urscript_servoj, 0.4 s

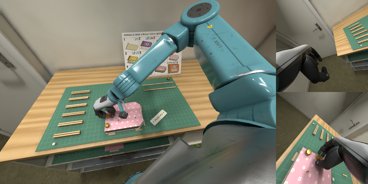R joints 122 37 -127 129 49 -39 67, 433 -75 59, 1 -1 -100, 68 73 0, 21, tips 15 29 124, 24 65 125, 7 64 125. L joints 69 111 -24 125 105 -78 26, 362 417 308, 0 0 -100, -100 0 0, 13, tips 17 -27 107, 17 -67 108, 6 -44 74. Torso joints 236. Base. Head -37 47. Camera 161 -48 470, 54 -41 -73, -60 -80 0
servoj([2.1238, 0.6396, -2.2114, 2.2562, 0.8521, -0.6759, 1.1669]) # right
rq_move(199) # right
set_thumb([0.015, 0.029, 0.124]) # right
set_index([0.024, 0.065, 0.125]) # right
set_middle([0.007, 0.064, 0.125]) # right
servoj([1.2037, 1.9298, -0.4116, 2.1874, 1.8365, -1.3631, 0.4537]) # left
rq_move(220) # left
set_thumb([0.017, -0.027, 0.107]) # left
set_index([0.017, -0.067, 0.108]) # left
set_middle([0.006, -0.044, 0.074]) # left
set_torso([0.236])
set_base([0.000, 0.000, 0.0000])
set_head([-0.6441, 0.8213])

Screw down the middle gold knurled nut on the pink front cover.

servoj([2.2111, 0.6114, -2.3270, 2.1845, 1.0342, -0.4229, 0.8551]) # right
set_thumb([0.015, 0.029, 0.125]) # right
set_index([0.018, -0.067, 0.108]) # left
set_base([0.000, 0.000, -0.0005])
